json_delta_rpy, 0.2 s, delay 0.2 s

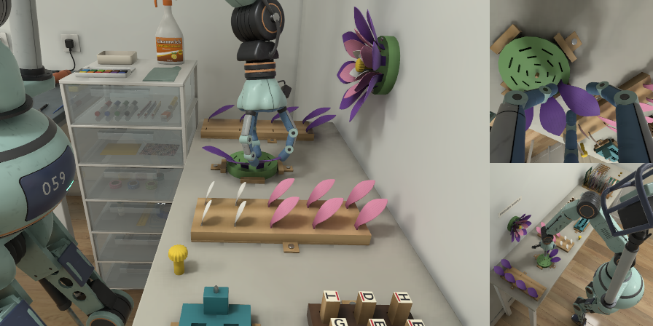R 442 128 60, 11 -17 -98, 50 -84 20, 52, tips 0 -33 147, 30 17 147, -30 17 147. Base. Camera 481 -534 365, -10 89 -44, 99 13 3

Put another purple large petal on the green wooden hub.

{"arm": {"grip": 0.39, "thumb": {"thumb_x": 0.0, "thumb_y": -3.3, "thumb_z": 0.0}, "index": {"index_x": 2.0, "index_y": 1.7, "index_z": 0.2}, "middle": {"middle_x": -2.7, "middle_y": 1.7, "middle_z": 0.2}}}
